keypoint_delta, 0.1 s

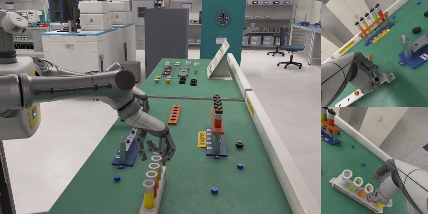R -19 416 761, 0 100 0, 99 0 -14, 41, tips 14 22 134, 26 79 135, 6 79 135, -11 44 71. L -109 513 1368, 0 100 0, -99 0 13, 17, tips 16 -34 134, 26 -66 135, 7 -68 135, -11 -44 71. Base. Camera 567, 0 33 94, 100 0 0

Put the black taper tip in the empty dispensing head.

R500500500496500500505500499t500500500i500500500m500500500r500499499 L500504500507500500493500502t501496500i499505500m500505500r500500499 B500500500
